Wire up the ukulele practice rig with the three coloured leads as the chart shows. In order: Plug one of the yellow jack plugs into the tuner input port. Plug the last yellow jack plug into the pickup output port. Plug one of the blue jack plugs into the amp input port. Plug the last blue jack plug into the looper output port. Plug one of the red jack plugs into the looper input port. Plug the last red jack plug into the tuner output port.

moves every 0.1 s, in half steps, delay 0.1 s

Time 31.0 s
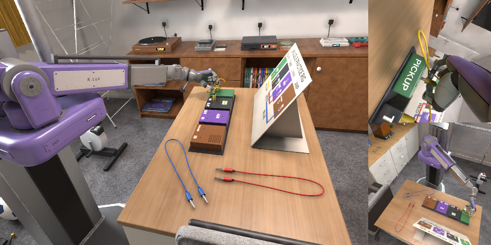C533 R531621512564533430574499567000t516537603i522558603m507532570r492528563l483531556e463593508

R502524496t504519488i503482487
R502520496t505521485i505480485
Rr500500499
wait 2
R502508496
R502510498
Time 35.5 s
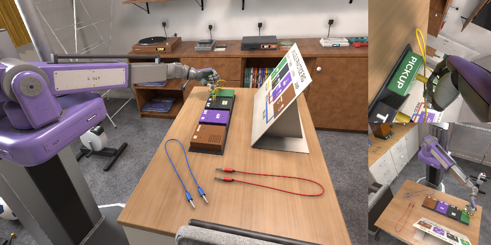C533 R531618511564533430574500567000t517540604i520553602m507532576r492528569l484530560e464591508

R500514496t503517488i504485488m500500497r500500497l500501499
R500516496t503516489i504486489l500501500
hold
Rt502512492i503488492m500501501r499501499l500501502
Rt502509494i502491494m500501502l500500503
Rt501506497i501494497m500501504r499501501l500500504
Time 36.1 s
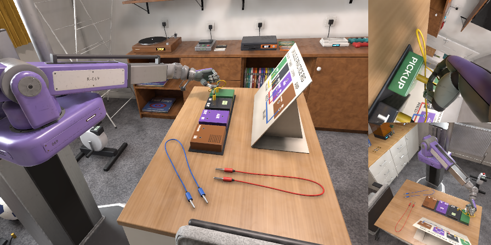C533 R531619511564533430574499567000t517540604i520553602m507533573r492529567l483531559e464592508

R500512496t501504497i501495497r500501502
R502504498t501499499i500502500m500501503r500500503l501500504
R502500498t500493501i498510502m500500507r500501503l500501508
Rt500492500i498512503m499501507r500501503l499501506
Rt500491502i498511503m499501506r500501503l499501505
Rt501494501i499505501r499501503l500502504
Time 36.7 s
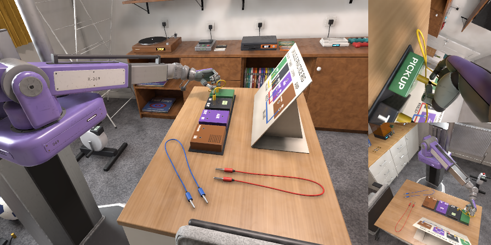C533 R531619512564533430574500567002t517532604i518564604m507534582r492530573l482531566e464592508

Rt501498500m500501503r499501503l501501502
Rm500501503r500501503l500501502
Rm500501502r500500502
R494482492502500498500m500501501l500500502
R483452481506500496500m500501501l501500501
R474432462512504495500
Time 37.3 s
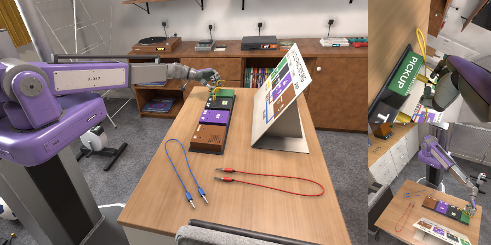C533 R531618511564533430574499567007t518529604i518567605m506535586r491532578l481532570e463591507

R472428442520512495500
R478440431528518494500i500499500
R484454437532522496500
R487464445532522496500
R489468449532522496500
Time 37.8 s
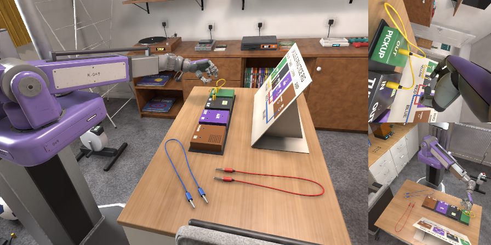C533 R525602497558544431580483557007t518529604i518567605m506536587r491531578l482532570e457576495

R489472451532522496500
R489472451530524496500
R489476451530524496500
R491476448530524494500
R491476448530524494500
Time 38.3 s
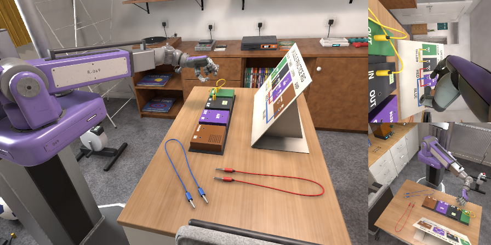C533 R521596484546562437589467532007t518529604i518566605m506536587r491531578l482532570e456568486

R489478449530524494500
R491480446530524494500
R491480446530524494500
R489482447528526492500
R489482445528526492500
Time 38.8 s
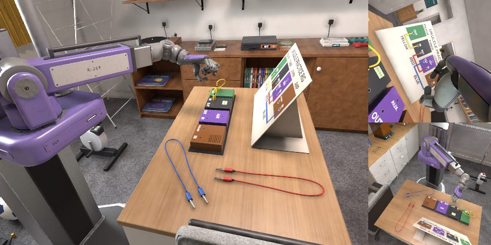C533 R519591471537577447590457501007t518529604i518566605m506536587r491531578l482532570e455560477

R491484446528526492500
R491484446526526492500
R491484446526528492500
R491486446526528492500
R491488446526528492500
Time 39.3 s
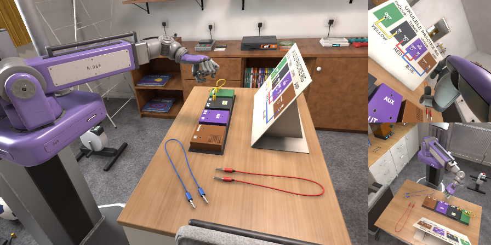C533 R516587457532586460583455468007t518529604i518566605m506536587r491531578l482532570e455555467

R493488448525528490500
R495490448523528491500
R497492450524530493500
R497492450524530493500
R499492450521530491500
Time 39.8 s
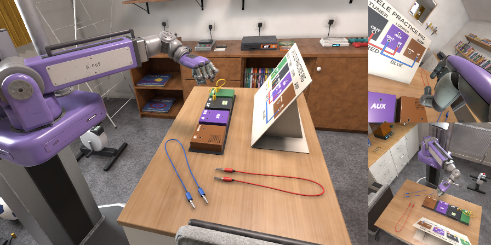C533 R514585444530592474567460438007t518529604i518566605m506536587r491531578l482532570e457550458

R499494450519530491500
R501496450521532491500
R501498450519532491500
R501498448519532491500
R499498448519532491500
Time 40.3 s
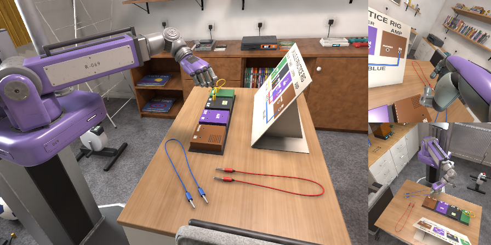C533 R514584432532593484543470415007t518529604i518566605m506536587r491531578l482532570e461547449

R497500448517534491500
R495502446515534491500
R495504446515534491500
R491506444515534491500
R489508443516536493500
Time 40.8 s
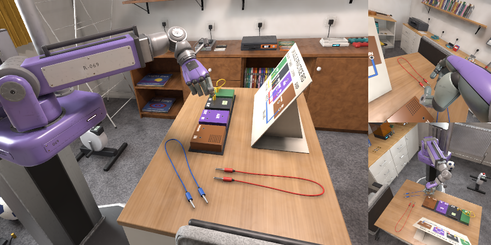C533 R514585418536593489513484402007t518529604i518566605m506536587r491531578l482532570e466546440

R487508443514536493500
R485510443514536493500
R483514445512536493500
R479516443512536493500
R477516445510536493500
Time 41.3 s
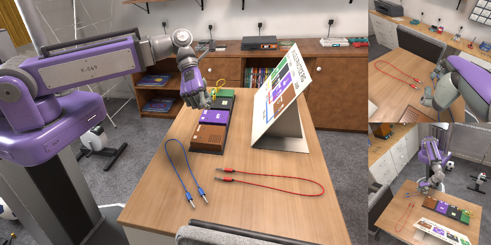C533 R510588403539591489479497402007t518529604i518566605m506536587r491531578l482532570e469546430

R475518445510538495500
R475522447510538497500
R473526450508538498500
R475528451506538498500
R477532453506538500500
